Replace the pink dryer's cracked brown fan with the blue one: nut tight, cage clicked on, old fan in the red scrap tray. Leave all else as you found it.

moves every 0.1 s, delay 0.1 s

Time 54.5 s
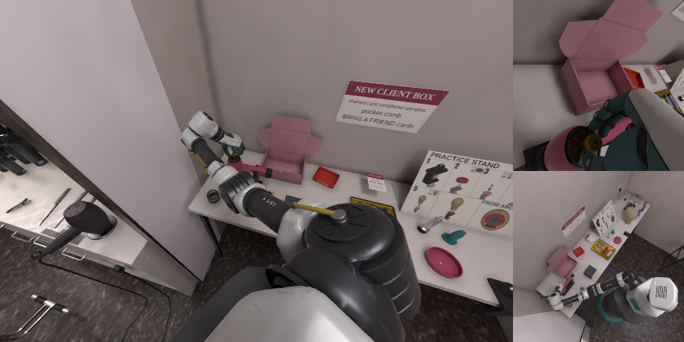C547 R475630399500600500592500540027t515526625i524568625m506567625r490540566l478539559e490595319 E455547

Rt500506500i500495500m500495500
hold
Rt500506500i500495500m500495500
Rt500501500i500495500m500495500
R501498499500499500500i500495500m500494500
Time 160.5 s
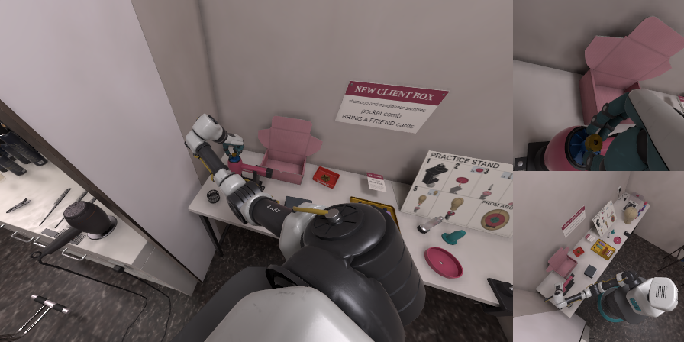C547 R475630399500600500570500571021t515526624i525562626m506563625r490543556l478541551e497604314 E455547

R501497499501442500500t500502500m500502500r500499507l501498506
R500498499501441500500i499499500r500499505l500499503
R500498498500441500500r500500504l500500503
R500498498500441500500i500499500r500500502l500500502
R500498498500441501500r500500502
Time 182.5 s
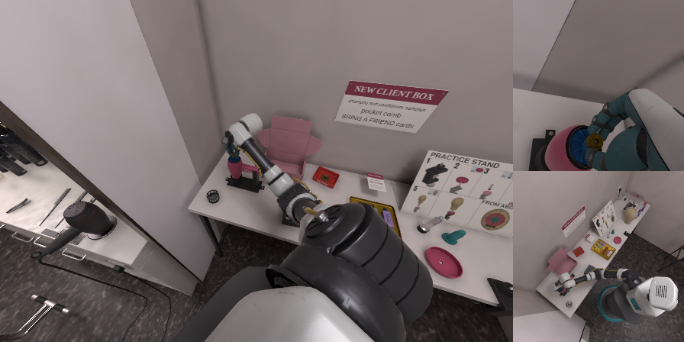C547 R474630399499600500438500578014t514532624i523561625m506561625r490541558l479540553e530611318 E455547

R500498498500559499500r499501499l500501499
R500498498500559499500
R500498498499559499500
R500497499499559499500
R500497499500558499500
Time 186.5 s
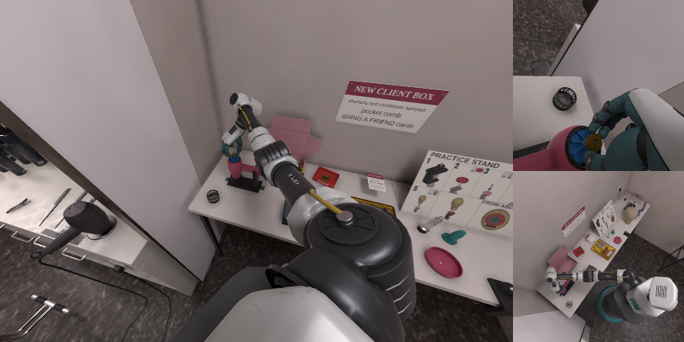C547 R475630399500600500412500453021t515528624i524565626m507565625r490540566l478539559e513582337 E455547

Rt500499500i500494500m500495500
Rt501502499i500498499m500499499
Rt501512497i499496498m499497498r500501499l501500499
R501498498501502500500t502520494i498493497m499494497r500500497l501500497
R501498498501512500500t503523492i498490496m499491496
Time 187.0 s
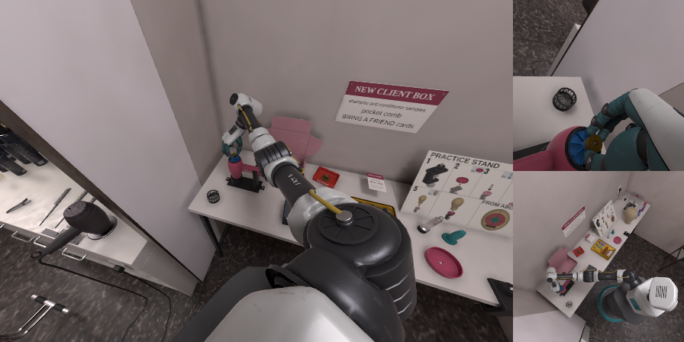C547 R475630399500600500412500453016t515530624i524560626m507561625r490540565l478539559e514582337 E455547

R501498498500523500500t503521493r500500497
R500498497500529500500i498489496m500490496r500500497l500500498
R500498497500522500500l501500498
R500498497500511500500r500500497l501501498
Rr500501497l500501498
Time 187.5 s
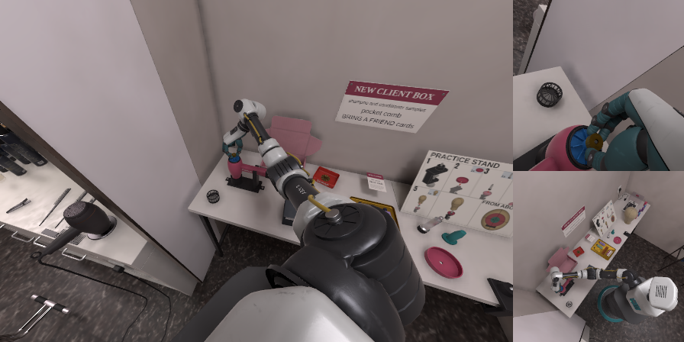C547 R475630399500600500401500483013t514532624i524560625m506561625r490540561l479540555e524594332 E455547

hold
Rr500501498l500500498
R500498498500503500500
R500498498500512500500r500501498l500501498
R500498498500521500500
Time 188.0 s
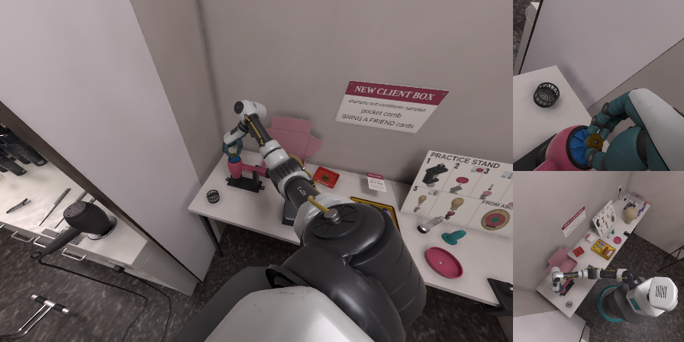C547 R475630399500600500401500486013t514532624i524560625m507561625r490541558l479540552e525594332 E455547

R500498498500525500500
R500497498500526500500r499501499
R500497498501526500500
R500498498501526500500
R500498498500526500500
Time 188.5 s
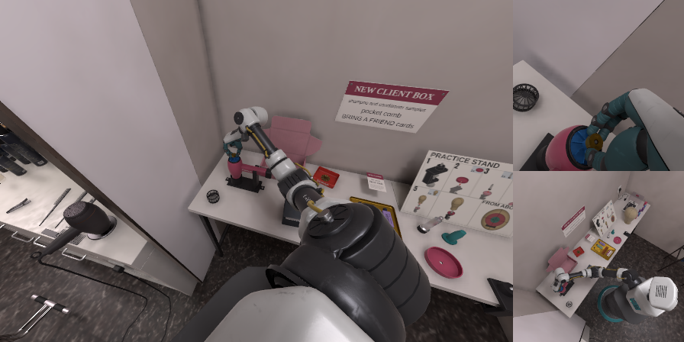C547 R475630399500600499402500521013t514532624i524560625m507561625r490542556l478542551e533602326 E455547

R500498498500526500500
R500498498500526500500
R500498498500526500500
R500498498500527500500
R500498498500527500500t506520493m499489495r500501500
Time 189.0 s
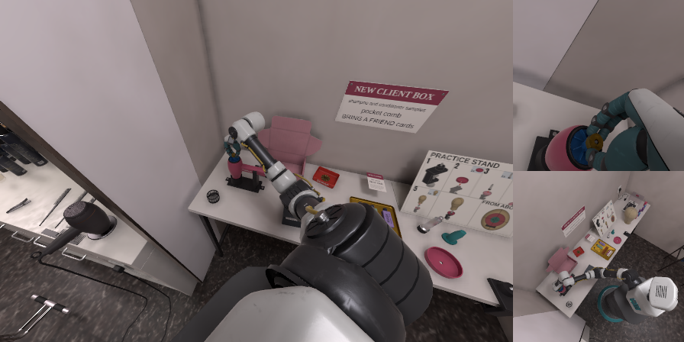C547 R475630399500600500423500564013t513532624i524560625m507561625r490542556l478542551e534608321 E455547

R500498498500526500500
R500498499500526500500
R500498499500526499500
R500498498500526499500
R500497498500526499500t509520493i497489496
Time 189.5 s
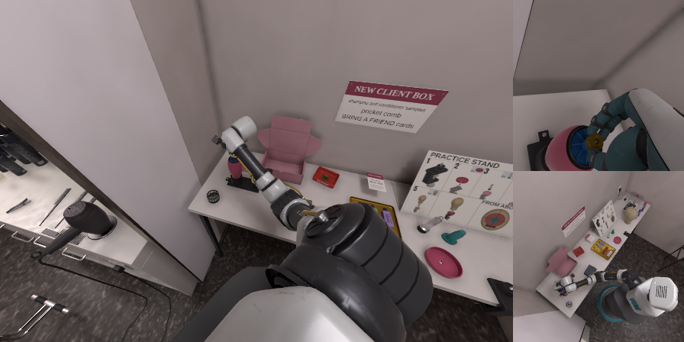C547 R475630399499600500458500591013t511533624i524559625m506561625r490543556l478542551e526613315 E455547

R501498498500526500500
R501498499500527500500
R502498499500524499500t508519493m499487494
R502498498500515499500
R501498498500493500500t502518494i498492497m500485493
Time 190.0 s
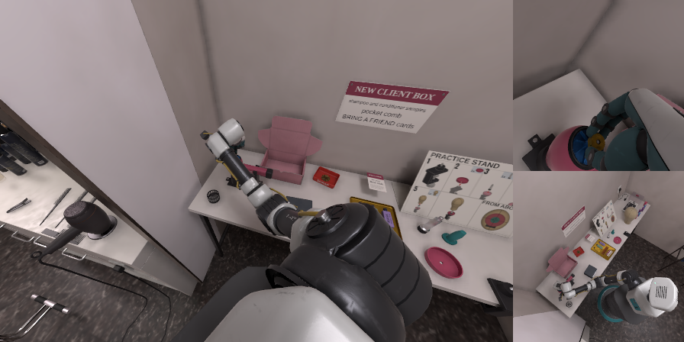C547 R475630399499600500499500600011t517534623i524557625m506563626r490543556l478542551e515614312 E455547

hold
Rt494512496i499496498
hold
Rt491512496
R502500498t495507498i500498499m499492497
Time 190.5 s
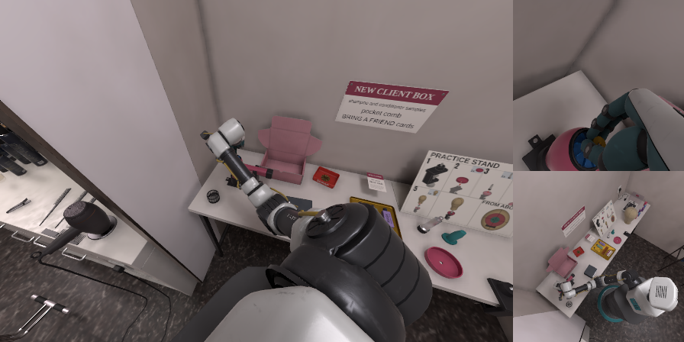C547 R474630399499600500493500600004t523538623i523554623m507561625r490543556l478542551e516614312 E455547

R503500498t500501500i500500501m500499500
R504501498500489500500t501498500i500502501m500502500
R504501498500468500500t500496500i500504500m500504500
R504500498500450499500t497493500i500508499m500505499r500499502l500499501
R503499499501441500500t493490501i500510500m500506500r500497503
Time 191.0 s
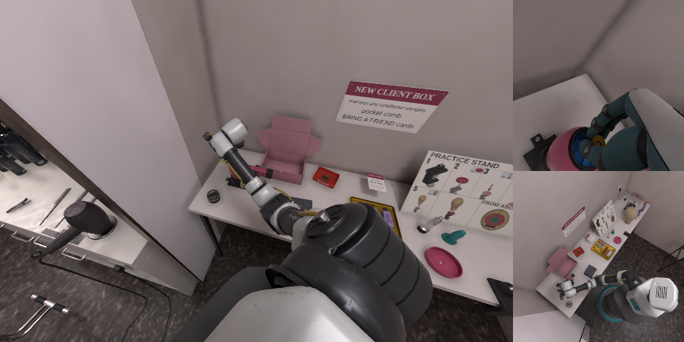C547 R475630399499600500478500597009t525536623i523557625m506564625r490543556l478542551e522614314 E455547

R501498499501441500500t491491501i500509500m500503500r500498506l501498505
R500498498501441501500t494495501i500507501m500500501r500500504l501499503
R498497498501443501500i500502501r500500504
R499497498501444501500t499500500i500499501l501499503
R499496499501446501500r500500502
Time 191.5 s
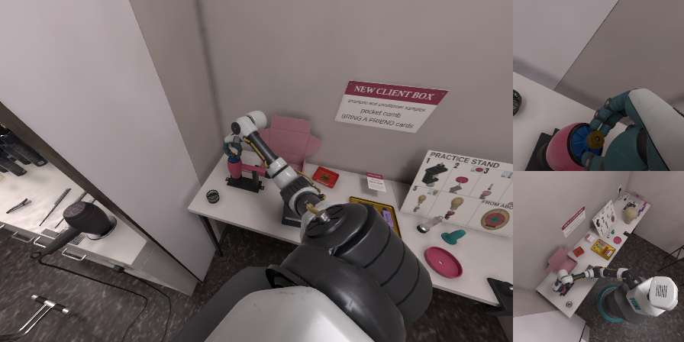C547 R475631399501600500408501539028t516526624i524570625m506568625r490541562l479540555e534604324 E455547

R500496499500454501500t499500500i500498500r500500502
R499497498500462501500r500500502l500500502
R499498498500469501500r500500502
R500498498501472500500
R500497497500481500500
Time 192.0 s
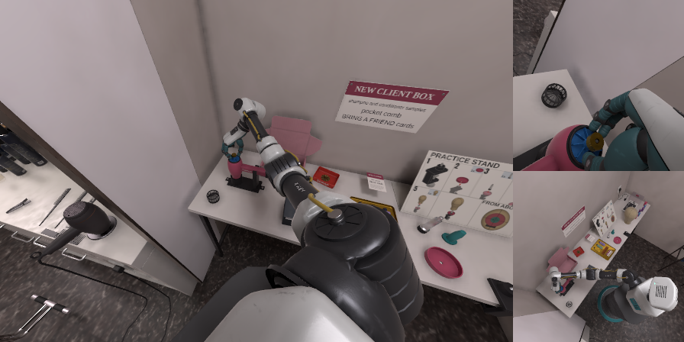C547 R475631399499600500405499468026t515526624i523567625m506567626r490541565l479539559e520589334 E455547

R500497497
hold
R501497498501500500500
hold
hold
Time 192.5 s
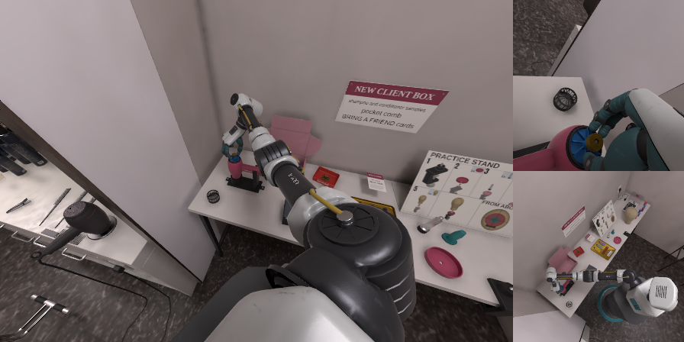C547 R475630399499600500412499452026t515526624i523567625m506567626r490541566l479539559e513581337 E455547

hold
R500498497t500504500i500495500m500494500
hold
R500498497t500504500i500495500m500494500
R500497497500501500500t500504500i500495500m500494500
Rt500499500i500495500m500499499
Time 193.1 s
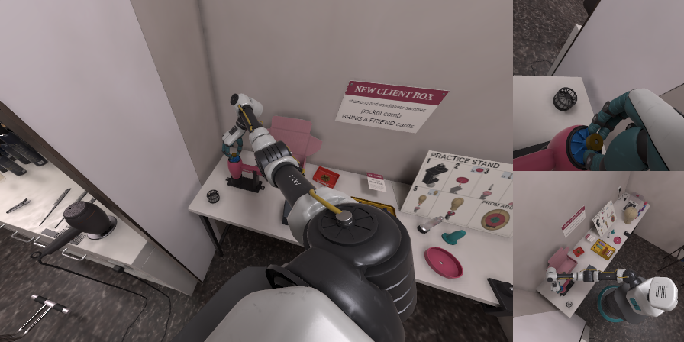C547 R475630399499600500412499452018t515529624i524563625m506562626r490541566l479539559e514582337 E455547

Ri500494500
Rt500508498i499497499m500495498
R501498498500502500500t501517496i499495498m499491497r500500497l500501498
R501499498500511500500t501514497i499497498m499492498l501500497
R501498498500519500500t502514496i499494498m499492497r500500497l501501497
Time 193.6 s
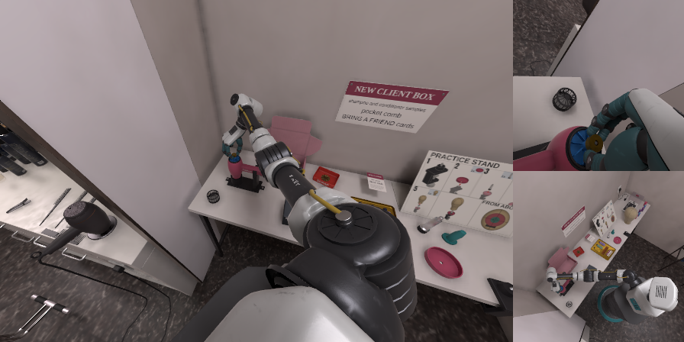C547 R475630399499600500412499453015t515530624i524560626m506561626r490541565l479539559e514583337 E455547

R500498497500516500500t502514495i499493497m500491496r500500497l501501498
R500498498500508500500t502516495i498492497m500490496l501500498
Rt503517494i498492497m500488495r500500497l500500498
Rt504520493i498492497l500500498
Rr500501497l500500498
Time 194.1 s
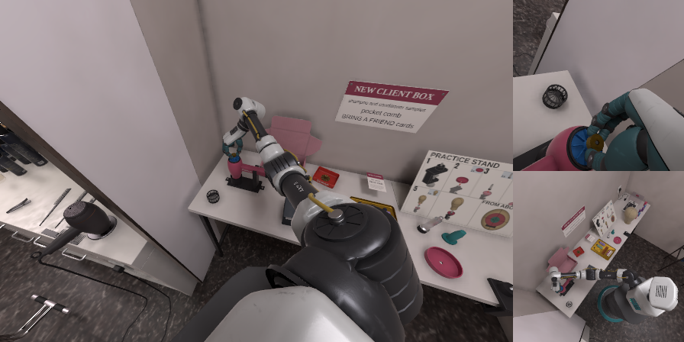C547 R475630399499600500404499471014t514531624i524559625m506561626r490541561l479540555e520590334 E455547

Rl500501498
Rr500501497
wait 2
R500497498500510500500i498491497r499501499l500501499
R500497498500520500500
R500498498500526500500
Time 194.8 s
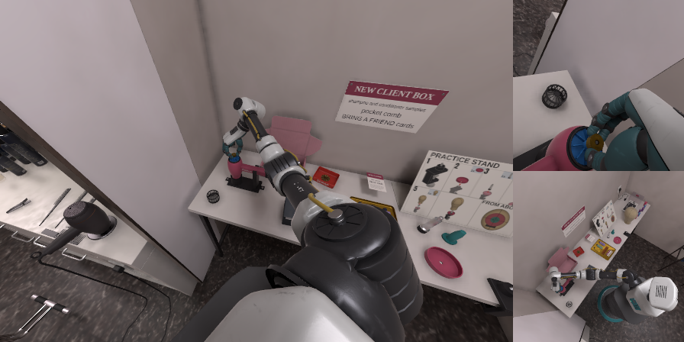C547 R475630399499600500404499471013t514532624i524559625m506561626r490542557l479541552e522591334 E455547

R500498498500526500500
R500498498500526500500t506519493m499487494
R500498498500526500500
R500498499500527500500t509519493i499493497
R500498499500495500500
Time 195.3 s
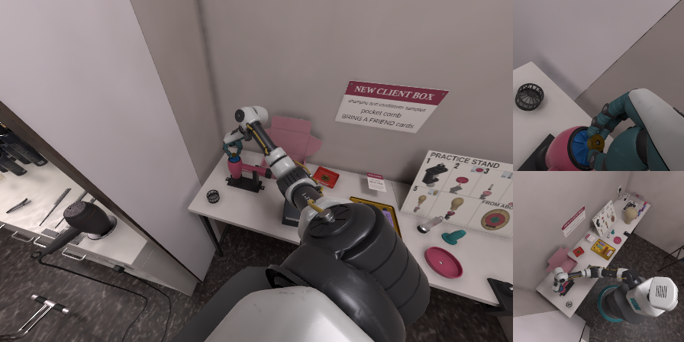C547 R474630399499600500401499516013t510532623i523558625m506562626r489543556l478542551e532600328 E455547

Rt511520493m500485493
R500498499t505519494i499495498
Rt501518494
hold
R501498498500502500500
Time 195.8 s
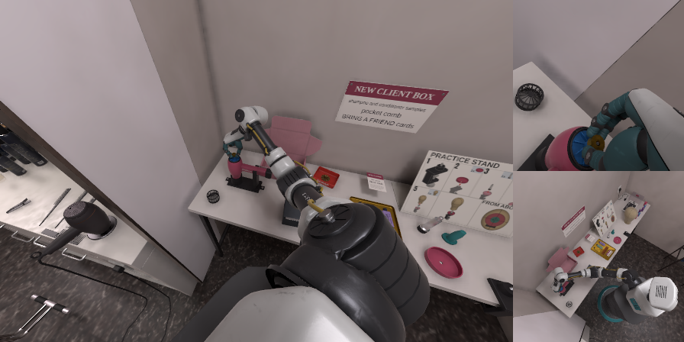C547 R475630399499600500401499512012t519533624i524557624m507561626r489543556l478542551e531599328 E455547

R500498498500510500500
R500498499500519500500
R500498498500524500500
R501498498500525500500
R500498498500525500500t501518494i499496499
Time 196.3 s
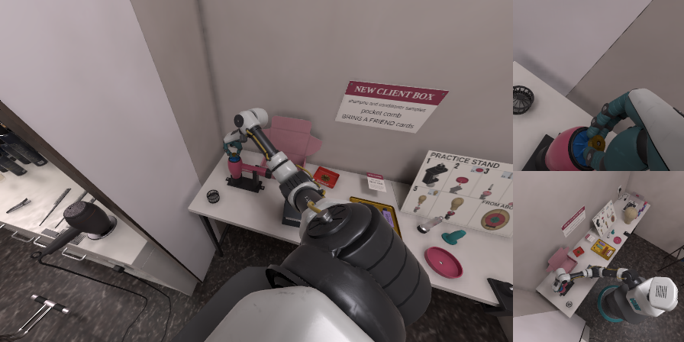C547 R474630399499600500405499532012t517532624i524556624m508562626r489543556l478542551e534603325 E455547

R501498499500525499500t498516494i499498499m498484492
R501498499500525499500
R502499499500525499500t497513495m498483492
R503499499500525500500t496509496i500498499
R503499499500525499500
